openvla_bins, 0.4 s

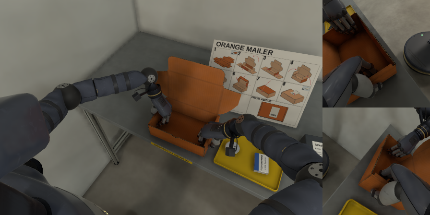R 187 152 865, 6 62 78, -88 -34 34, 4, tips 16 40 122, 22 59 124, 5 59 124, -12 60 120, -27 60 109. L -20 65 967, -25 63 74, -82 -54 19, 4, tips 16 -37 124, 21 -56 123, 5 -57 124, -12 -55 121, -27 -55 109. Base. Camera 1675, -7 -63 -78

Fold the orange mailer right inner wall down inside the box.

128 129 131 108 156 106 0 128 129 128 128 128 128 128 128 128 128 128 128 128 128 128 128 128 128 128 128 128 1 128 128 128 128 128 128 128 128 128 128 128 128 128 128 128 128 128 128
